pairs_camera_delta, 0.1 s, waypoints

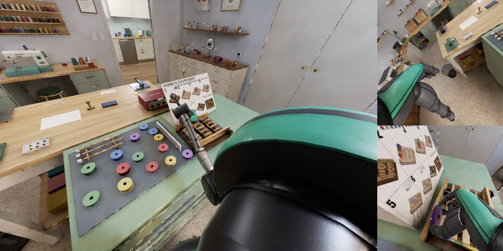R -20 -32 782, -33 42 84, 80 -35 49, 33, tips 15 14 124, 15 78 125, 6 45 62, -10 43 56, -22 42 51. L -568 183 -90, -5 77 63, 74 45 -50, 96, tips 15 12 123, 21 -106 124, 4 -106 125, -13 -107 122, -28 -104 102. Base. Head -48 37. Camera 563, 4 -77 -63

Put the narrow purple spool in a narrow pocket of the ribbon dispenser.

R: position x=-2 y=+11 z=+10 rotation rx=+0.1 ry=+0.3 rz=-0.4 grip=-15 thumb thumb_x=+0 thumb_y=+12 thumb_z=-1 index index_x=+1 index_y=-12 index_z=-1 middle middle_x=+0 middle_y=+0 middle_z=+0 ring ring_x=+0 ring_y=+0 ring_z=+0 little little_x=+1 little_y=-1 little_z=+0 | L: position x=-1 y=+0 z=+0 rotation rx=-0.2 ry=+0.0 rz=-0.2 | base forward=+0 left=+0 turn_left=+0.0 | head pan=+0.8 tilt=-0.2
